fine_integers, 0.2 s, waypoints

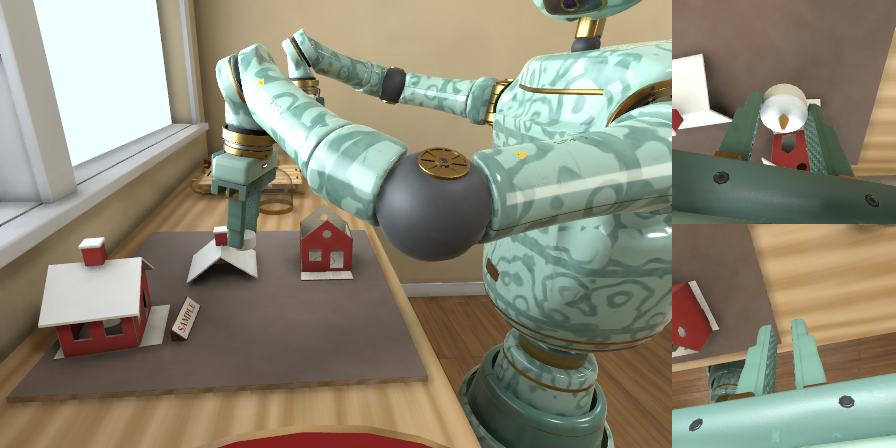R 539 -260 210, -6 0 -100, 14 -99 -1, 15. L 591 144 158, 13 -2 -99, 16 99 0, 37. Base. Camera 445 644 382, 2 -93 -38, -100 -3 3
53908,-26047,21043,-31287,-2199,958,1470,59065,14375,15811,2461,30041,-117,3651,0,0,0

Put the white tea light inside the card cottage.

53923,-26047,21044,-31287,-2198,953,1470,56789,9936,15863,6507,29534,-473,3320,0,-15,-2
